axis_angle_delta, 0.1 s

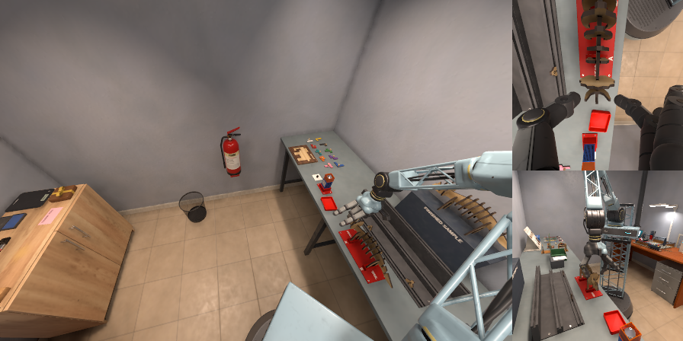R 695 51 164, -3 3 -100, -69 72 4, 60, tips 0 -43 176, 30 121 160, 0 40 178, -30 124 157. Base. Camera 8 249 978, 59 39 -71, 55 -83 0

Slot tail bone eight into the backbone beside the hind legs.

position: -1.3 -3.2 2.2; rotation: 0.07 -0.01 -1.00 10.0; gripper: 3.8; thumb: 0.0 1.2 0.0; index: 0.0 0.3 -0.3; middle: 0.0 -1.2 0.0; ring: 0.0 0.1 -0.1
base: 0.0 0.0 0.0
